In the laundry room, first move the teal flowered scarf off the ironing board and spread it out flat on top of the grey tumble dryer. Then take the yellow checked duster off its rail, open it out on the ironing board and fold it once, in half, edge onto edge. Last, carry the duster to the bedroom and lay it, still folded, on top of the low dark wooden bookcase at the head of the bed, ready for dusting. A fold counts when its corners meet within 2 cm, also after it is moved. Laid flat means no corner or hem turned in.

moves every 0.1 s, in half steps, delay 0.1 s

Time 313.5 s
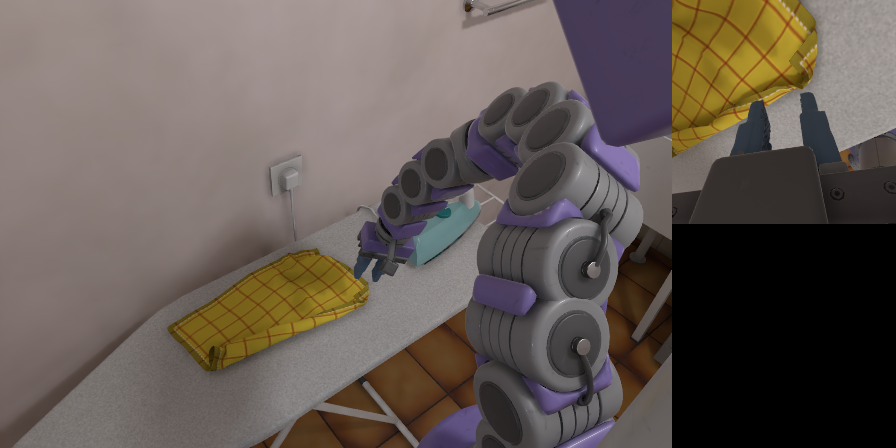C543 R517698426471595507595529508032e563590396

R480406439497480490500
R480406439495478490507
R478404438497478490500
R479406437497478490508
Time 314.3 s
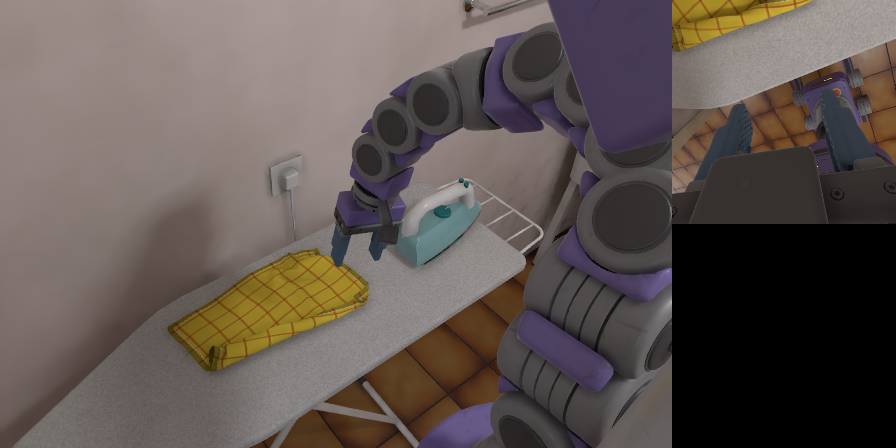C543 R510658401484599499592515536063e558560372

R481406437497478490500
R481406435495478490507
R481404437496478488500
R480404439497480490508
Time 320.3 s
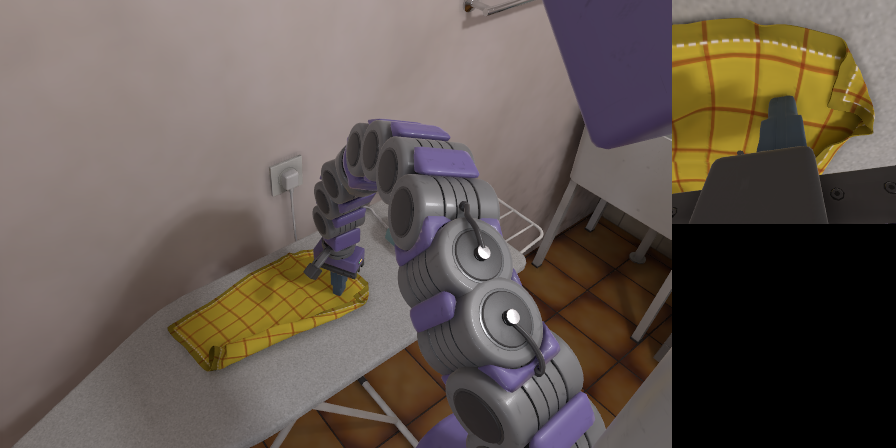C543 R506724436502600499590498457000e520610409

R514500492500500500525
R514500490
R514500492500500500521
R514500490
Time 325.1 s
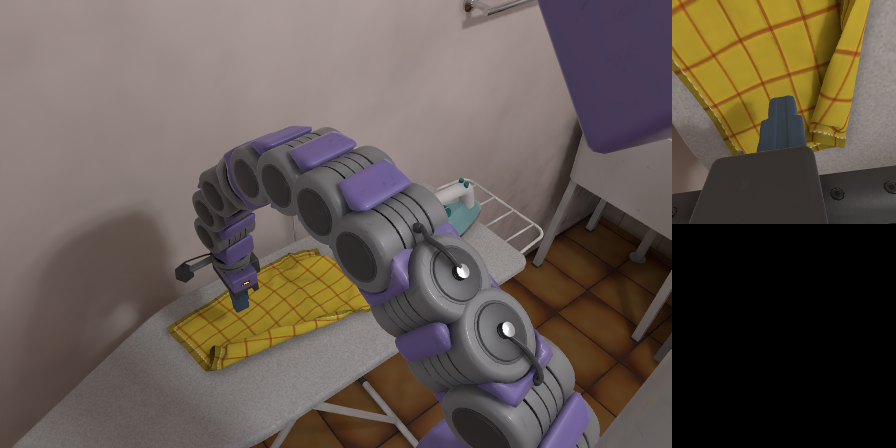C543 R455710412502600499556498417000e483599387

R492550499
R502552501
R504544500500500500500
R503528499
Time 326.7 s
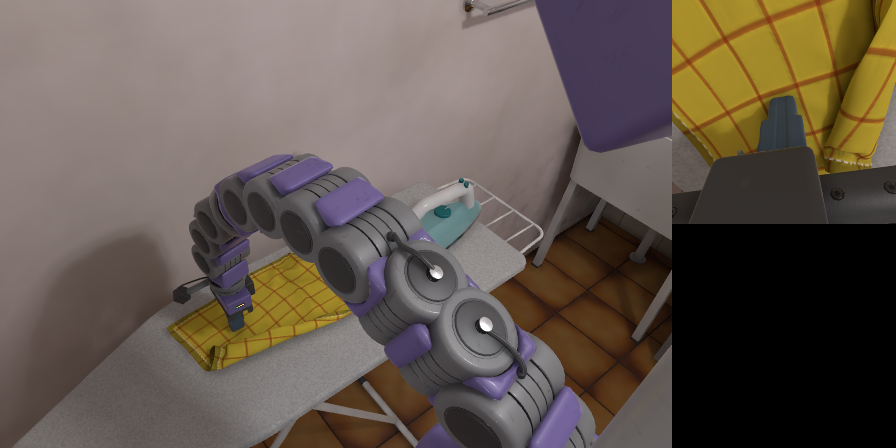C543 R453724412501600499555498417000e478612388

R503498499
R503500499
hold
R505500498500500500513
R507500492
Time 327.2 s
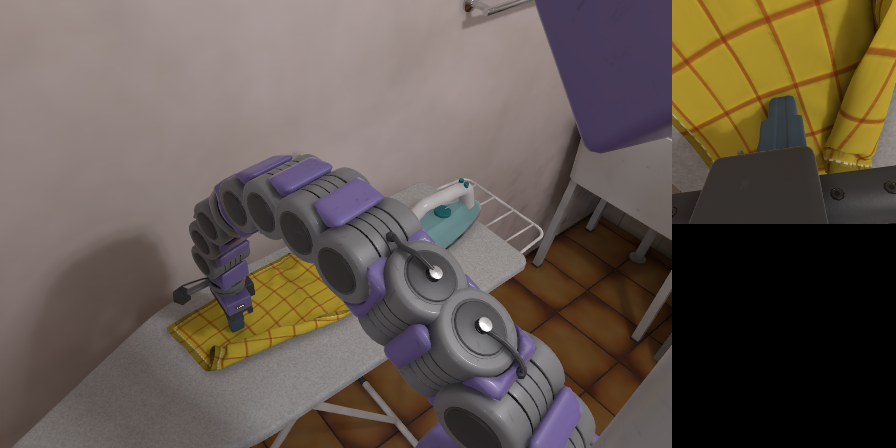C543 R453724412501600499555498417000e478612388

R509498488500500500527
R511498489
R511498489500500500522
R511498487
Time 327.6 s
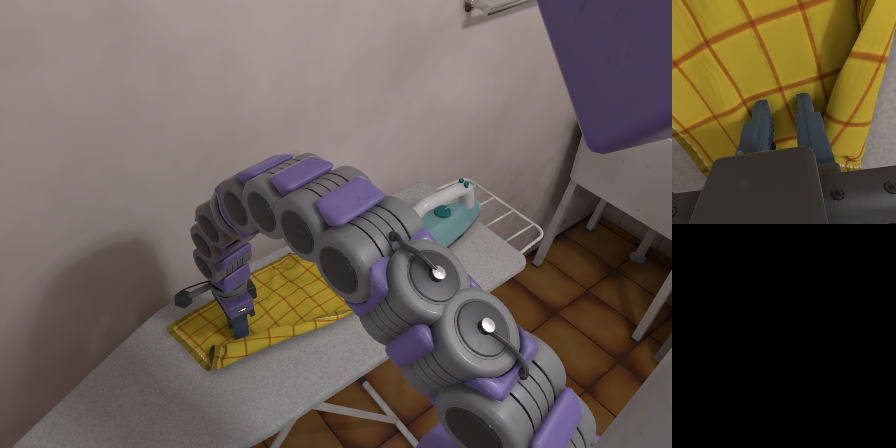C543 R454725410502600499555498417027e478612387

R512498485500500500519
R512500485
R512500485500500500519
R511498487
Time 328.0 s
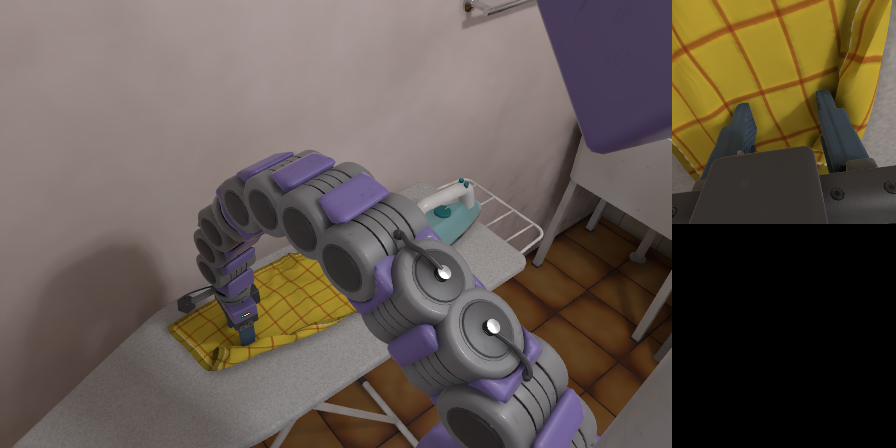C543 R456725407501600499555498417054e479610386

R509498488500500500518
R511500487
R512500485498500499518
R513500483
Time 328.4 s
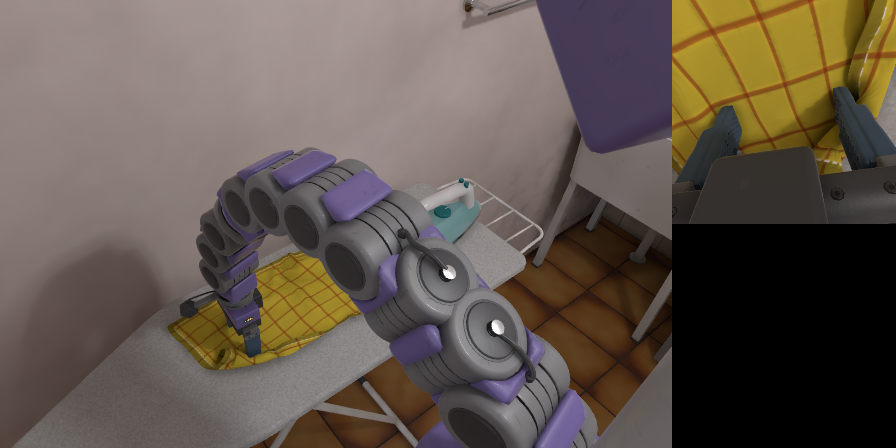C543 R458725404501600500555499417081e480609384

R511500489
hold
R503498497
hold
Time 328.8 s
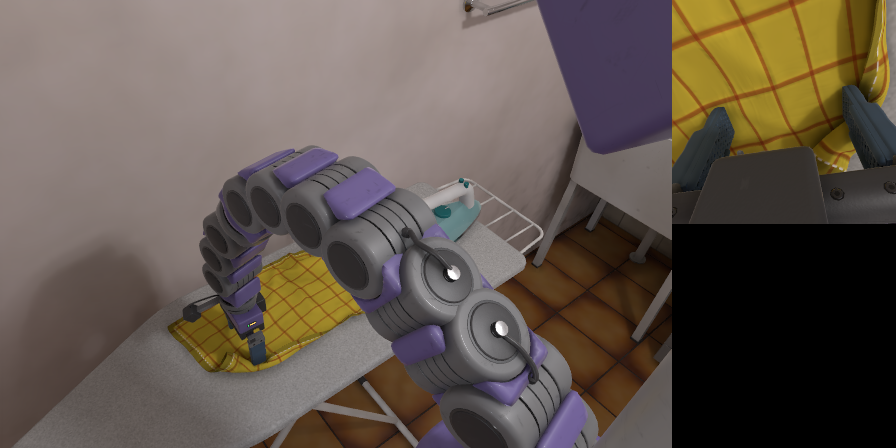C543 R459725402501600499555499417094e480608384

hold
hold
R509498488
R517496477
R527496461
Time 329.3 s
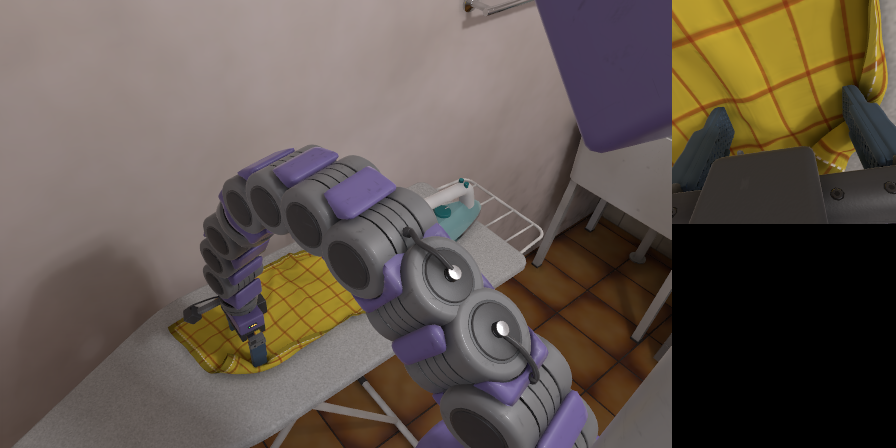C543 R460724401501600499555498417094e480608383

R533492452
R530468460
R519440471
R499412485499498502500
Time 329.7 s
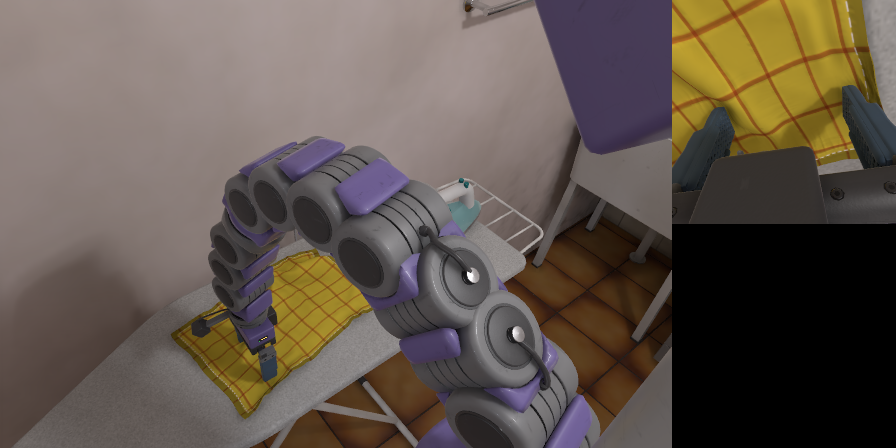C543 R466720392502600499555498417094e483603378

R481396493499496502500
R468392494497492501500
R458394497497490503500
R456396498497490503500
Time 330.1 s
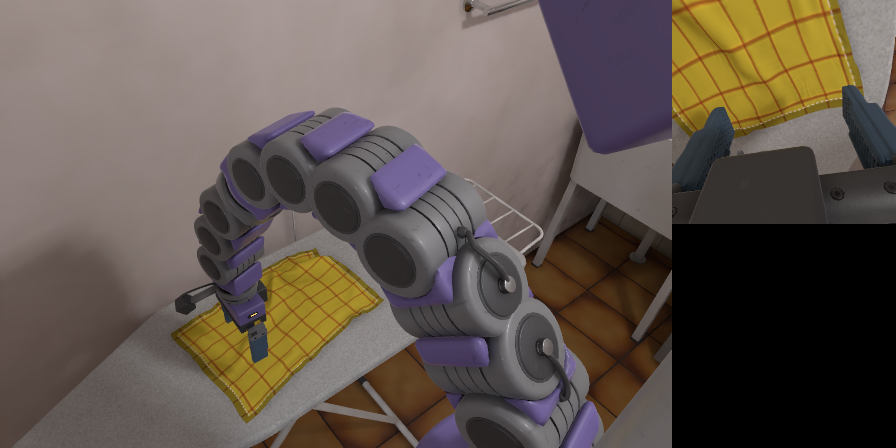C543 R461699390500600498559498419094e486587372

R456394498497490503500
R455394496497490503500
R455394496499490502500
R456396497497490501500
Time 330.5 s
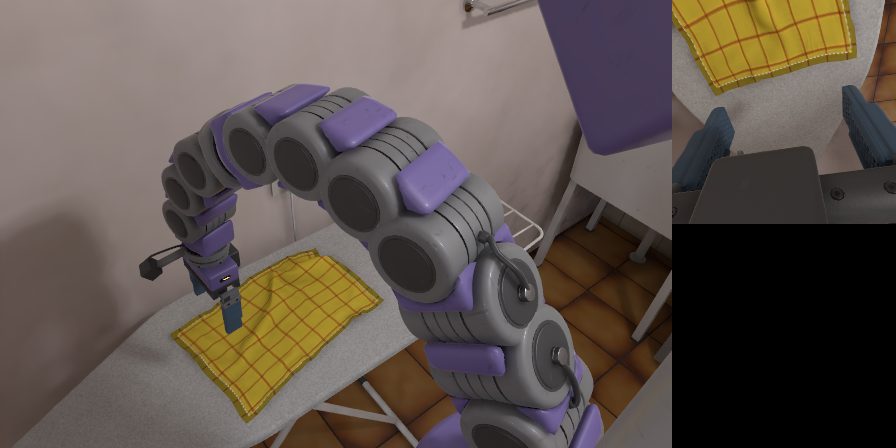C543 R451678389498600497565498424094e488574367

R456392497497490503500
R456394497497490503500
R456394497499488504500
R454394498499488504500
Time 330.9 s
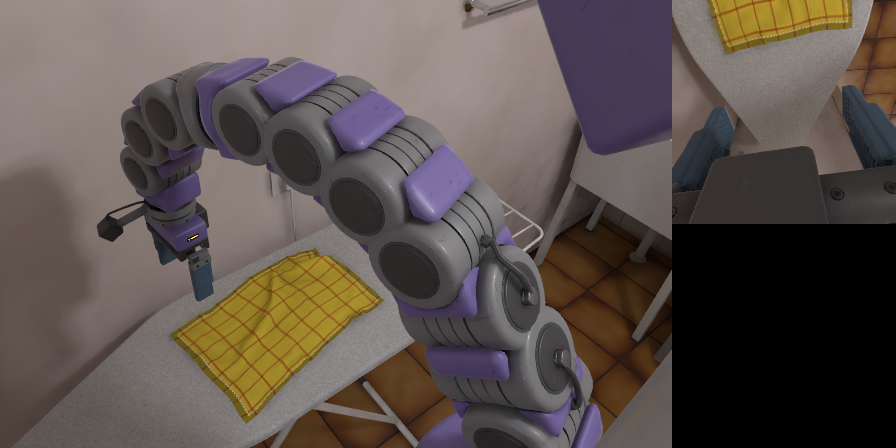C543 R441656389497600495570499429094e487565362

R456396497499490504500
R461402496497492503500
R467412496497492503500
R475434497499494502500
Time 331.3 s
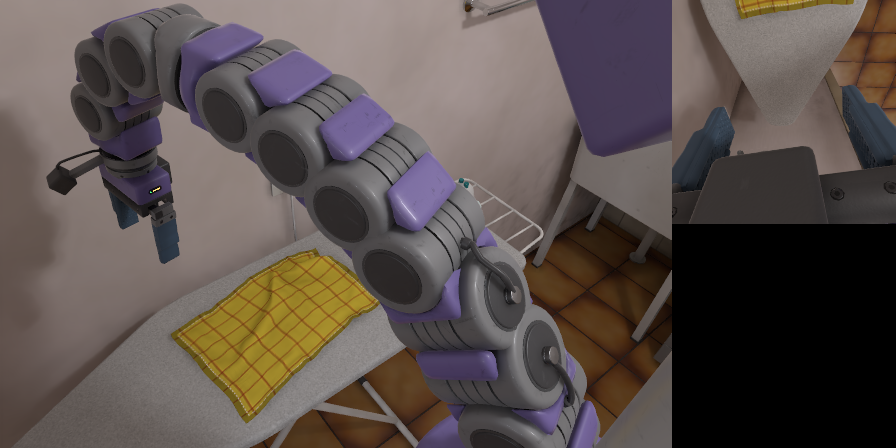C543 R432635388495600493575499434094e484560361

R484456498499496502500
R494478498
hold
hold
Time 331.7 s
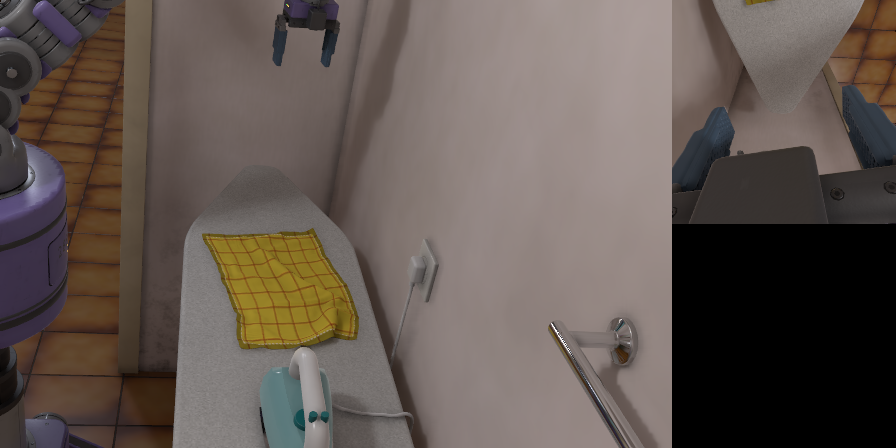C530 R505621614496600508407500463094e457552580

hold
R498504488500498500500
R498514474500496500491
R498528454500492498500
R495542436498490498484
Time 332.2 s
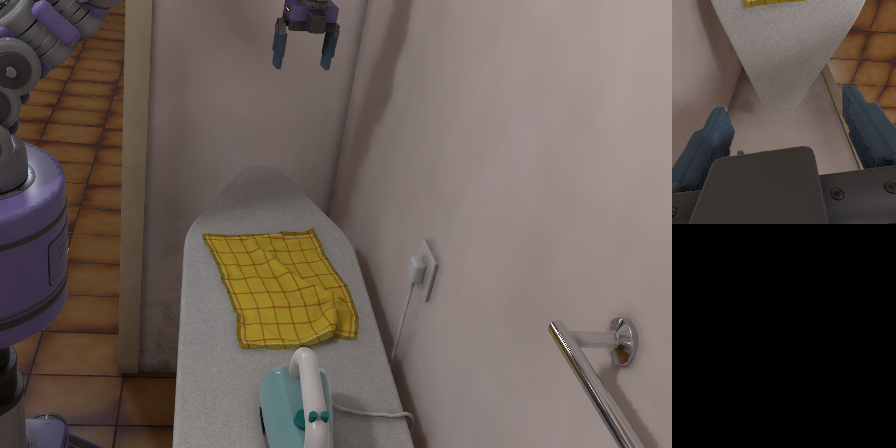C530 R506623612496600508408500461093e457552578

R493552422498488498500
R495558416498488498491
R494562414498488498500
R494560414498486498491
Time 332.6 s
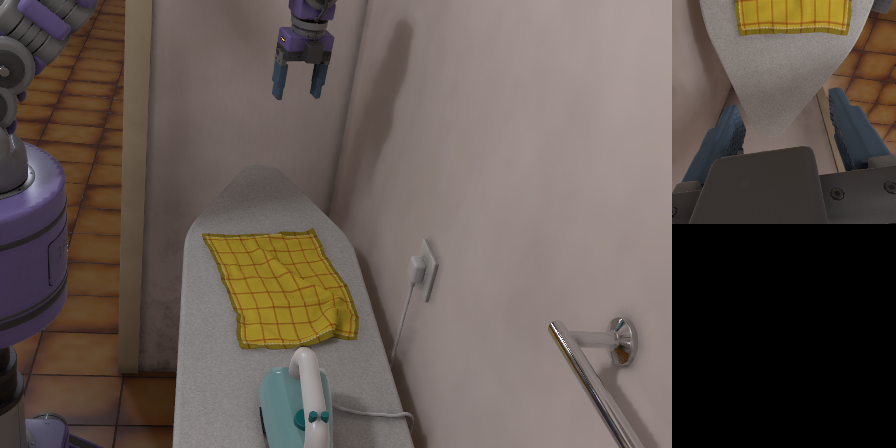C530 R505634597497600507411500454068e456552569

R494560414498486498500
R494560414498486498492e514522442
R494562414498488498500e516526439
R494562414498488498492e517528445
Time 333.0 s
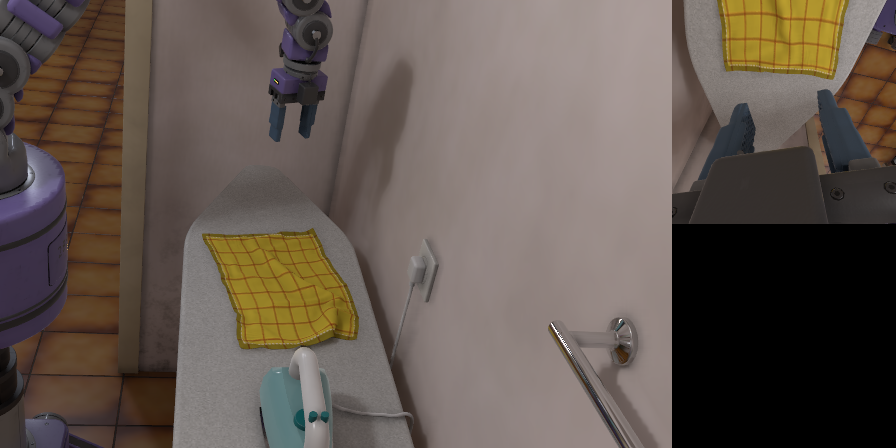C530 R504648579497600505417500445051e457555557

R494562414498486498500
R496560414498486498491
R492562414498488498500
R497562416498488498491
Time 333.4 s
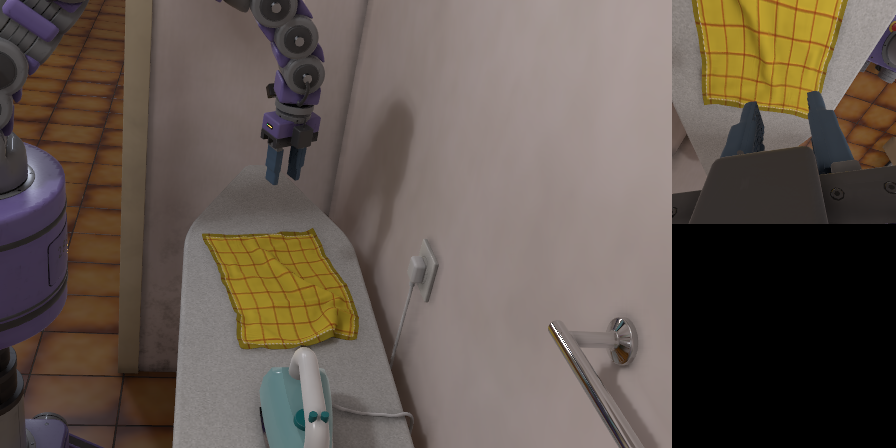C530 R503663560497600504423500437035e460561545

R494562414498486498500
R494562414498486498492
R494560414498488498500
R495558416497488496492
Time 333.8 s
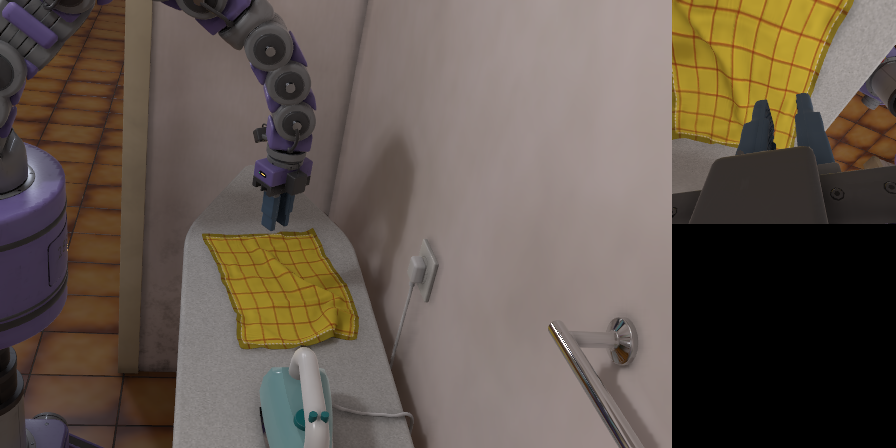C530 R502677542498600503429500429018e464569532

R497560416497486496500
R493562416498486498490
R493566420498488498500
R494564428498488498500
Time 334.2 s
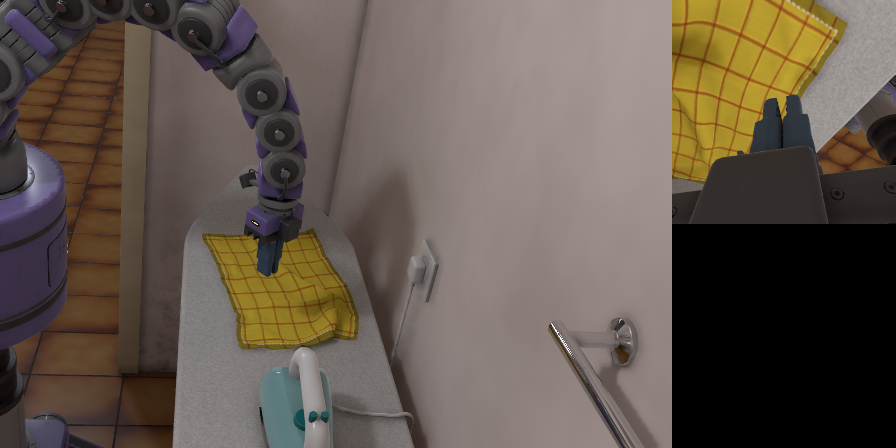C530 R502691524499600501437501423002e467579519

R495562448498492498500
R496562470498496498500
R498560488
R497558496
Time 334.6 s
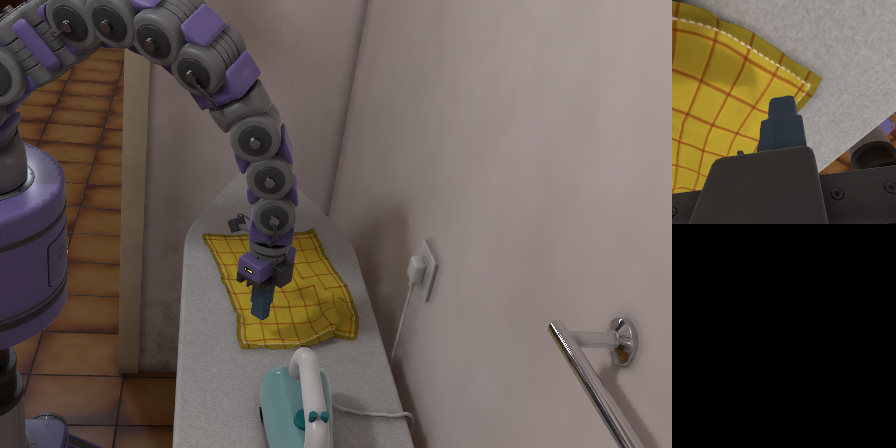C530 R501705512500600501442500419000e471590510

R498548500
R498530502
R498512502
hold
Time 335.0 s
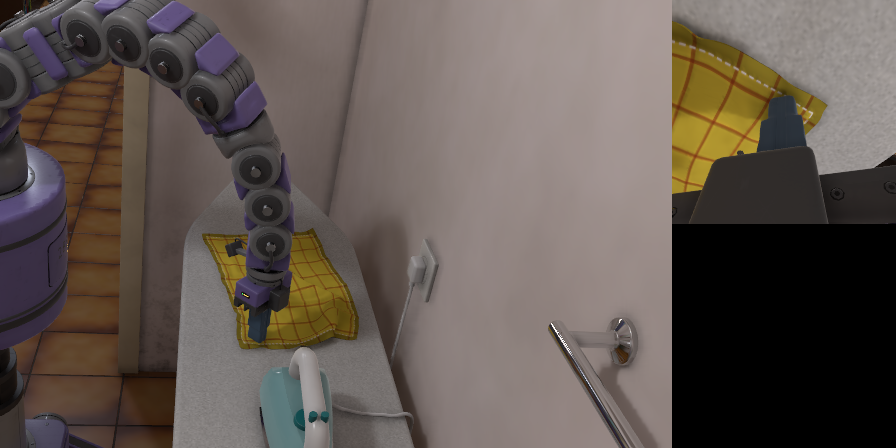C530 R501716512500600500442500419000e474598510

hold
hold
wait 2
R497498505
hold
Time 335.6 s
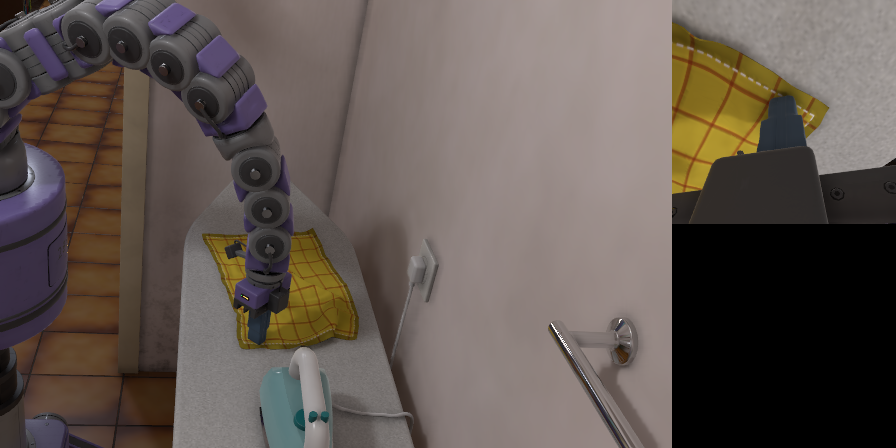C530 R501717512500600500442500419000e474599511

hold
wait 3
R498500502
hold
R498500500
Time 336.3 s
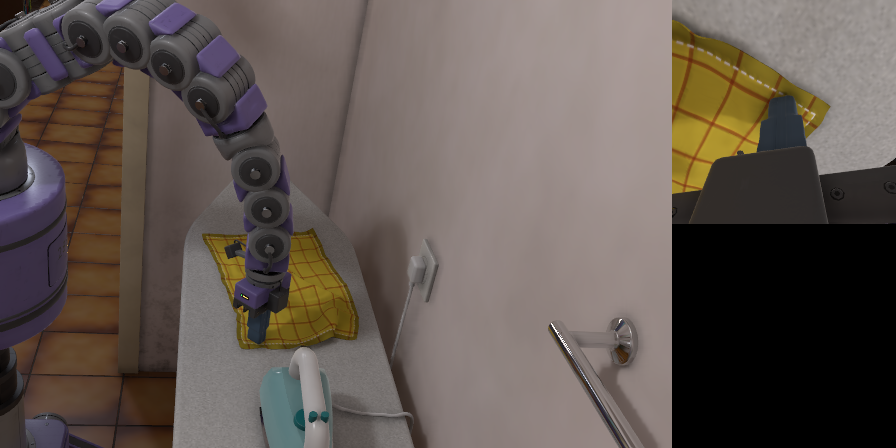C530 R501717512500600500442500419000e474599511

hold
R494498499
R486498498500502500500
R475498493500506500500
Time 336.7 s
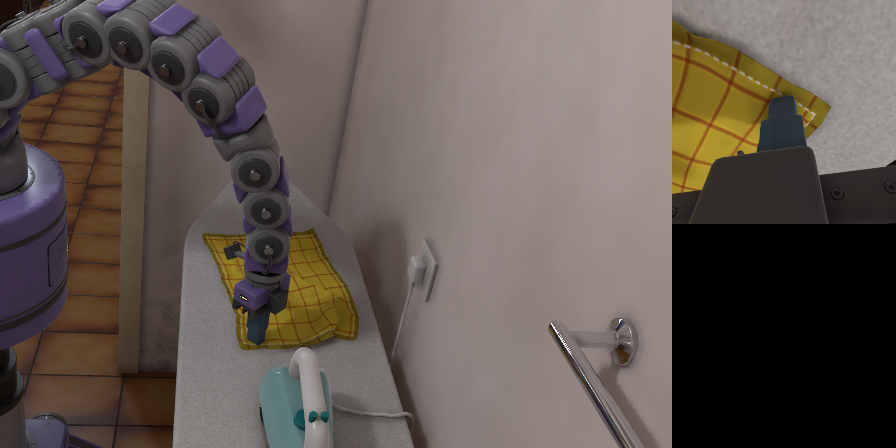C530 R500717512500600500442500419000e474599511

R464498491500508500500
R458498488500508500500
R456498486500510500500
R460498489500510500500
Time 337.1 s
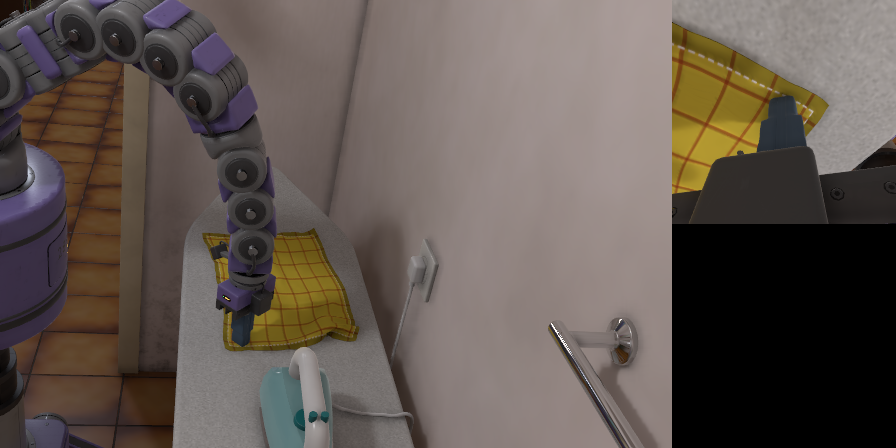C530 R493717510500600500437500422000e472598508

R471498492500506500500
R483500494500504502500
R490500497500502502500
hold
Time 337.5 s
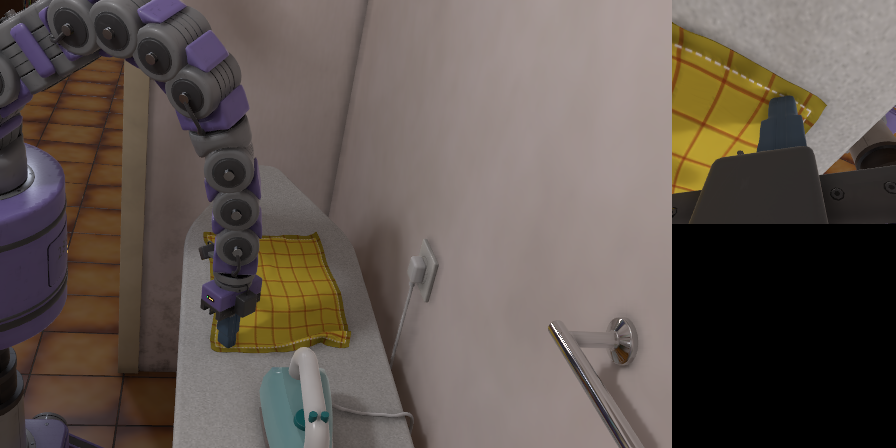C530 R488717508500600500433500425000e469597507

hold
hold
R498486502
R496470503
R494446503
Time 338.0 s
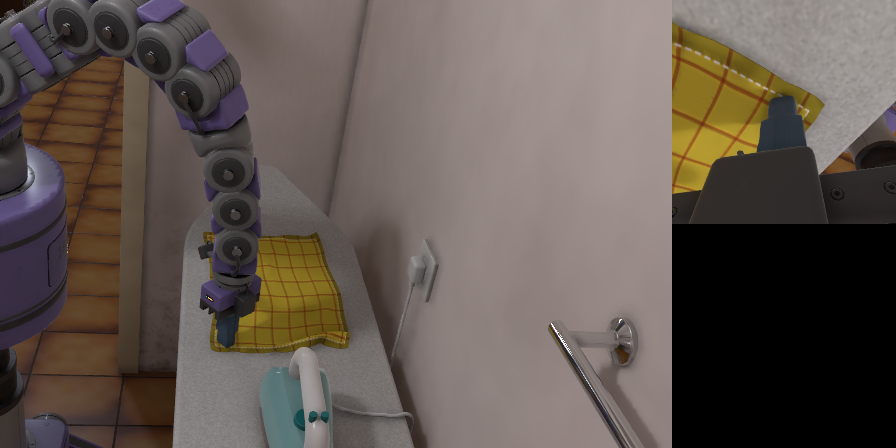C530 R488716508500600500434500425000e468594507

R495424505500498500510
R490408515500492500508
R477404527500484502514
R473402536500480502500
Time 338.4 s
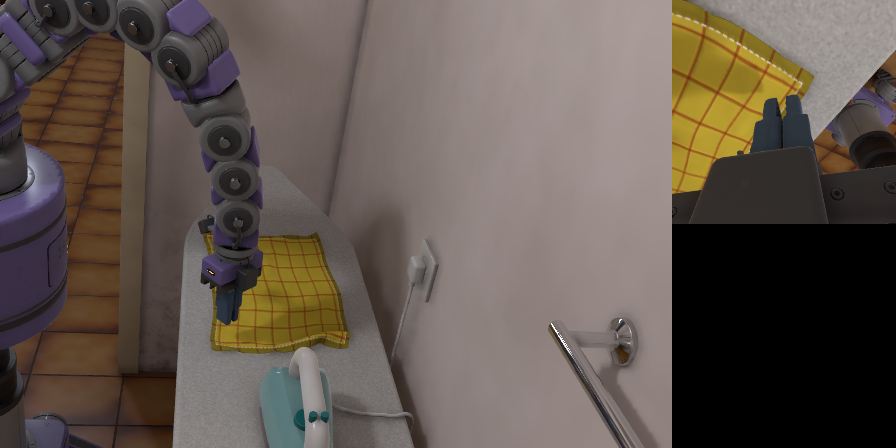C530 R486702509500600500435500424006e463583508

R469404541501478504517
R467404543501476504500
R468406545501474504509
R466408545501474504500
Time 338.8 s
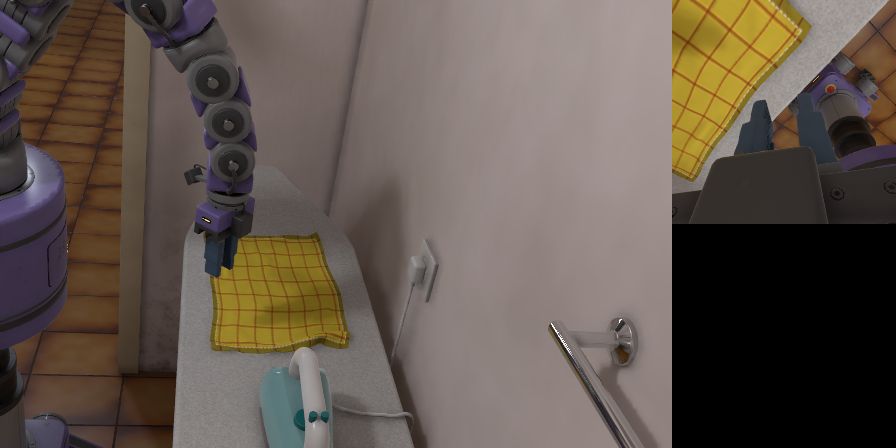C530 R481682517499600500448499414024e451566513

R468408545503476504509
R465408543503476504500e443448508
R465404543501474504509e443450508
R466406545501474504500
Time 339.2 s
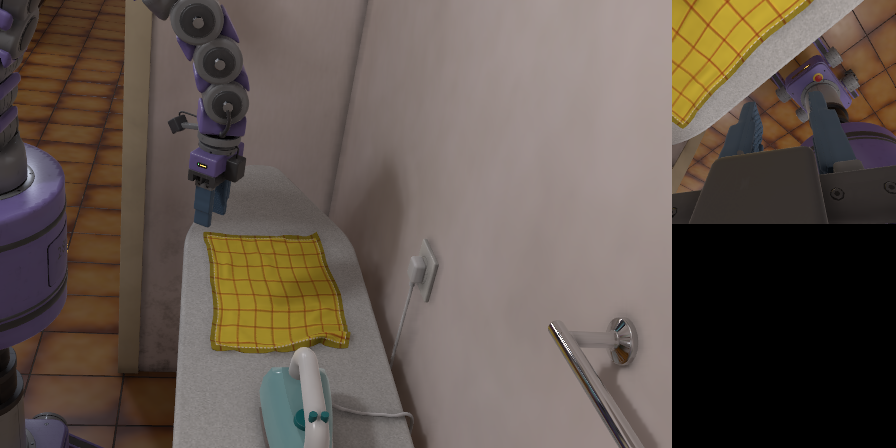C530 R474662526497600500465499406042e438553517

R466408545501476504509
R467408543501476504500
R467406543503476504509
R467406543503476504500
